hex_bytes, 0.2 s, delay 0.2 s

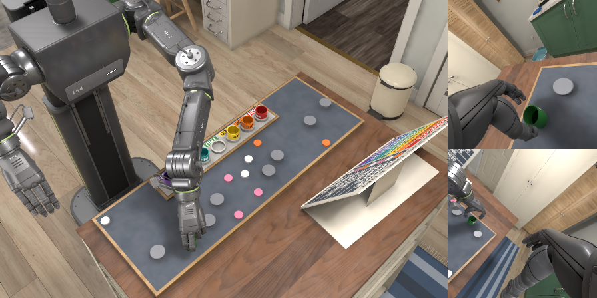R -411 795 531, 0 100 0, 67 0 -74, 81, tips 13 -10 103, 18 89 104, 3 90 105, -11 90 102, -24 88 86. L -122 1036 549, 0 100 0, -13 0 99, 50, tips 13 -8 105, 20 -70 106, 5 -71 106, -9 -33 56, -18 -33 50. Camera 1106, -2 78 63, 100 3 0

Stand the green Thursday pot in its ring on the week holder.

8008008008008008000008008008008008008008008008008008008008008008008018068438008008008998017E2800800824800800835801800800800800800800
